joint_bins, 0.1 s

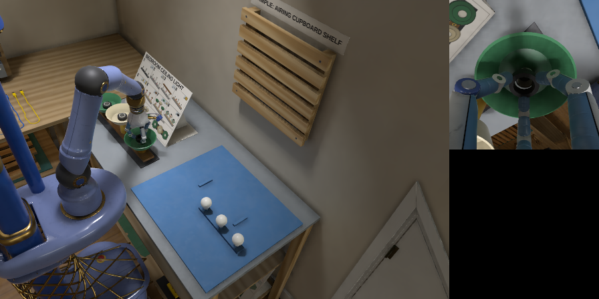R joints -4 18 30 119 -12 46 -162, 390 191 116, 0 0 -100, -92 -40 0, 37, tips 0 -27 146, 23 13 146, -22 13 146. Torso joints 516. Base. Camera -50 -908 1200, 46 54 -70, 81 -58 8

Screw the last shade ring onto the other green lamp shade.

127 130 127 129 127 126 129 40 128 128 128 128 128 128 128 128 128 128 128 128 128
